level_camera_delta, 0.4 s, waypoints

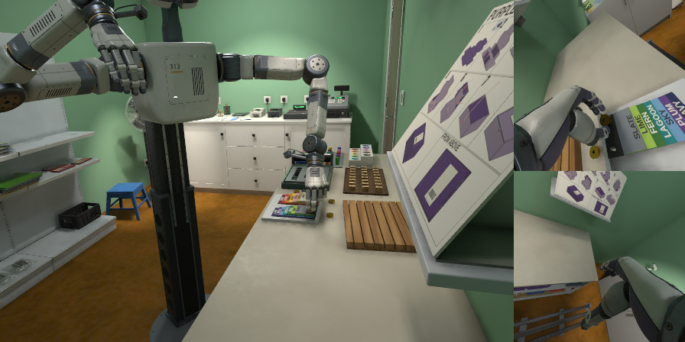R -282 35 776, 0 100 0, 64 0 -77, 96, tips 15 -12 123, 21 106 124, 4 106 125, -13 107 122, -28 104 102. L 174 494 1152, -1 100 0, 13 0 99, 29, tips 15 -25 124, 24 -69 125, 7 -69 125, -10 -40 66, -21 -39 60. Base. Camera 559, -1 29 96, 100 5 0

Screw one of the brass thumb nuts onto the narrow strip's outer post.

R500500500 L499501500500449500499t500500500i500501500m500500500r500500500l500500500 B500500500
